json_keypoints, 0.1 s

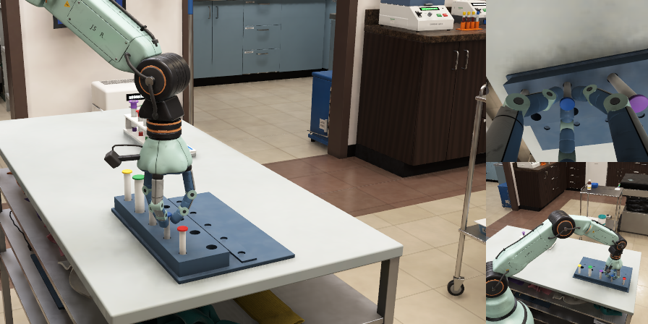R 428 -452 78, 1 -1 -100, 65 76 0, 13, tips 0 -14 147, 13 8 146, -13 7 147. Base. Camera 16 -1487 540, 46 84 -31, 88 -47 2
{"arm": {"points": [426.8, -451.0, 197.7, 417.0, -464.2, 77.7, 438.4, -439.2, 77.8], "thumb": [0.0, -13.8, 146.6], "index": [13.0, 7.7, 146.5], "middle": [-12.5, 7.3, 146.6]}, "base": [0.0, 0.0, 0.000]}

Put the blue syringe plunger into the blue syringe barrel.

{"arm": {"points": [426.8, -451.0, 198.0, 418.7, -462.3, 78.0, 436.8, -441.1, 78.0], "thumb": [0.0, -11.8, 146.6], "index": [11.0, 6.7, 146.5], "middle": [-10.5, 6.3, 146.6]}, "base": [0.0, -0.1, 0.000]}
